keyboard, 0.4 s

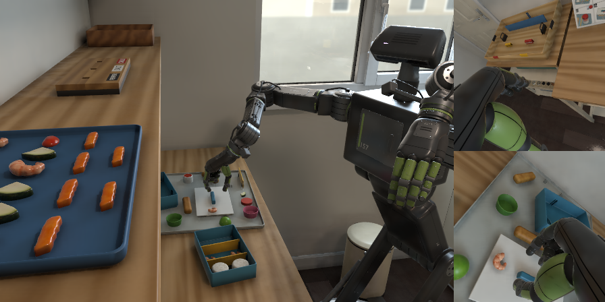R -34 644 1162, -1 100 0, -100 -1 -6, 23, tips 15 20 124, 16 73 125, 6 43 74, -10 40 66, -22 39 59. L 353 365 663, 0 100 0, 64 0 77, 96, tips 15 12 123, 21 -106 124, 4 -106 125, -13 -107 122, -28 -104 102. Base. Camera 740, 0 40 92, 100 0 0

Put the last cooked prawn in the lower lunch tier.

R> a4 f3 w1 L> a5 w1 B 1 -1 0.0
